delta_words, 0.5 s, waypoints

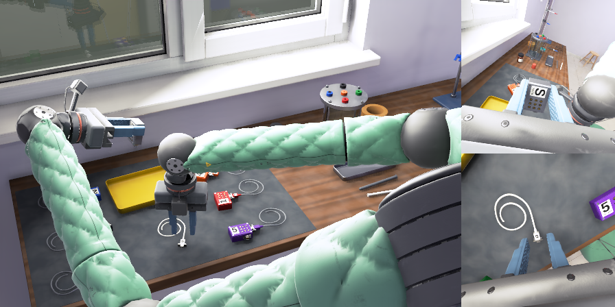R -108 906 983, 0 100 0, 100 0 -5, 31. L -211 692 1079, 83 30 48, 52 -9 -85, 34. Camera 951, 0 58 82, 100 0 0

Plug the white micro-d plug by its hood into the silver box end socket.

R left 2 down 33 away 4 tipaway 0 close 1 L up 1 close 34
